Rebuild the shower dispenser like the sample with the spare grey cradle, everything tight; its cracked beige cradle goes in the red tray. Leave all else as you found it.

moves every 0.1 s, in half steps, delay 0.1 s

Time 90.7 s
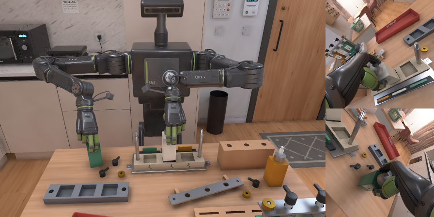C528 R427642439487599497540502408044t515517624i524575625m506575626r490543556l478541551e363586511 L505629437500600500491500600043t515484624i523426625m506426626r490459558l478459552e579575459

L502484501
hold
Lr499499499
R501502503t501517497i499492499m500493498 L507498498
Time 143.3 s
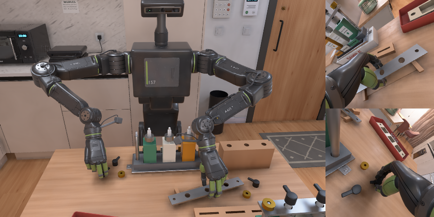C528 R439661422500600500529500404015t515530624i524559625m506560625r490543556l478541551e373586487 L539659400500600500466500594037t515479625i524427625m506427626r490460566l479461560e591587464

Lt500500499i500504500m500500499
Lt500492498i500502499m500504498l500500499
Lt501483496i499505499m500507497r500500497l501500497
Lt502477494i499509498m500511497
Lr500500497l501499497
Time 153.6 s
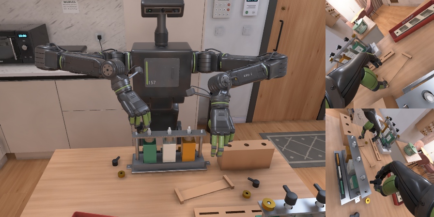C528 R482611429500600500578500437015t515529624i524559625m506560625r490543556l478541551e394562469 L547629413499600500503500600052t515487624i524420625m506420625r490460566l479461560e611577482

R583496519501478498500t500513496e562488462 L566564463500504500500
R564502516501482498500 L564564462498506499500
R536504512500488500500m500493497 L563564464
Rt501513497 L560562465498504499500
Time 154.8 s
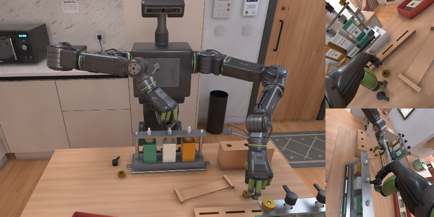C528 R500611432500600500587500451016t515529624i524559625m507560625r490543556l478541551e404561463 L573656398500600500510500600052t515487624i524420625m506420625r490460566l479461560e614588485

R495500502 L496496500
R493498502 L493496502
hold
R497498503
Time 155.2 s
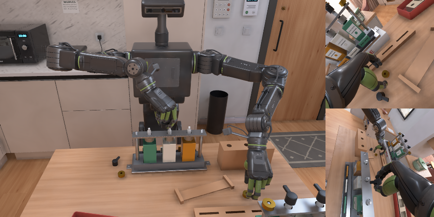C528 R499611432500600500587500451016t515529624i524559625m507560625r490543556l478541551e404561463 L573656398499600500510500600052t515487624i524420625m506420625r490460566l479461560e614588485

hold
hold
L497508501t500490500i500510500m500510500e496496494
L497520501t500488500i500512500m500512500
L497522501t500488500i500512500m500512500
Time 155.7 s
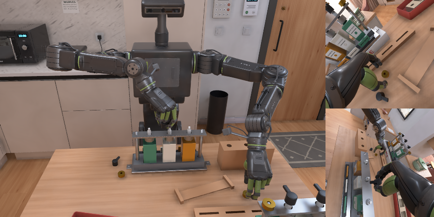C528 R499612432500600500587500451016t515529624i524559625m507560625r490543556l478541551e404561463 L573657398500600500510500600048t515485624i524422625m506422625r490460566l479461560e614587485

L499520504t500490500i500507500m500505500
L499512504t500497500i500505500m500505500
Rt502514496 L499506504t500496500i500504500m500504500
Lt500497499i500502499m500502499
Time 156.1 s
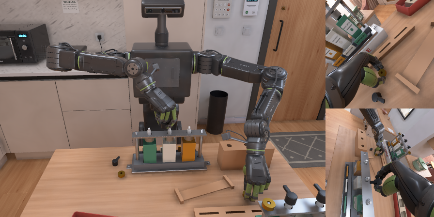C528 R499612432500600500587500451016t515529624i524559625m507560625r490543556l478541551e404561463 L573661398500600500510500600023t515473625i524434625m506434625r490460566l479461560e613589484

Lt501488497i499505499m500504498r500500498l500500498
L497498501t502481493i499508497m500507496r500500497l501500497
Lt502480493i498509497m500508496
Lt502481494i498512497m500510497r500500497l501499497
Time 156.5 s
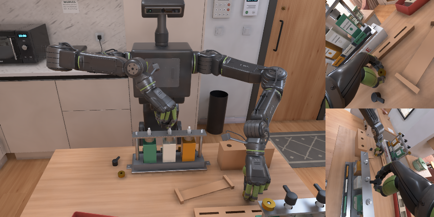C528 R499612432500600500587500451015t515529624i524559625m507559625r490543556l478541551e404561463 L573662398500600500510500600019t515470624i524435625m506436625r490460564l478461558e613589484

Li498512497r500500497
Lm499509497l501500498
Lr500499497l500500498
hold
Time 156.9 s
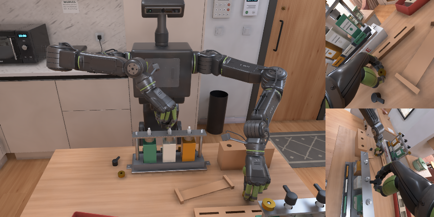C528 R499612432500600500587500451015t516529624i524559625m507559625r490543556l478541551e404561463 L573662398500600500510500600019t515470624i524435625m506437625r490460561l479460555e613589484

Lr500499497l500500498
hold
Lr500499498l500499498
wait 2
R506502513500498500500t501517495i498492497m499491496 Lr500499499l500499499
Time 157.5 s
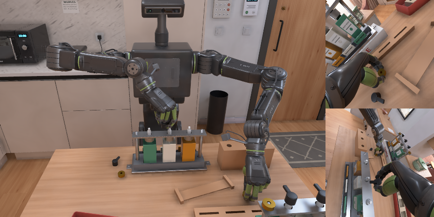C528 R499612432500600500587500451015t516529624i524559625m507559625r490543556l478541551e404561463 L573662398500600500510500600018t515470624i524435625m506437625r490458557l478459552e613589484

R514508525499494502500t501518495i498491497
R519510529499494502500
R516508525500494500500t501518494
R511506515
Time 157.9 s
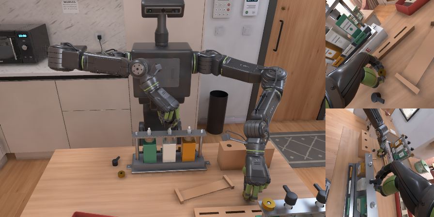C528 R503614437499600500589501455015t516529624i523559625m506559625r490543556l478541551e406561461 L573662398500600500510500600018t515470624i524435625m506437625r490457556l478458551e613589484

R504504506
R499504502t500516495
R500506500
R500506500
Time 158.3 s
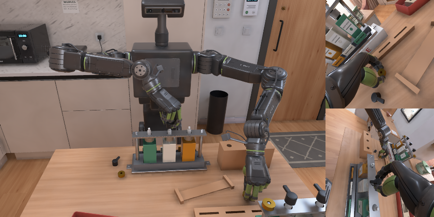C528 R504615437499600500589501455015t515529624i523559625m506559625r490543556l478541551e407562461 L573662398500600500510500600018t515470624i524435625m506437625r490457556l478458551e613589484

R500504500t501517495
R497506501
R497508503t501519494i498490496m500491496
R497510503t501522493i498489496m500489495
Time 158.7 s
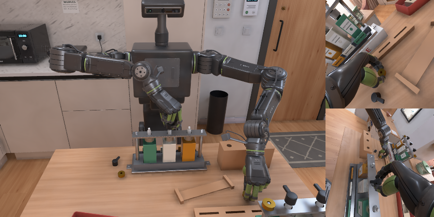C528 R504616437500600500589500455015t515529624i523559625m506559625r490543556l478541551e407562461 L573662398500600500510500600018t515470624i524435625m506437625r490457556l478458551e613589484

R497512503t501525491i498488495m499488494
R497514503t502526490
R497514503i498488495
hold
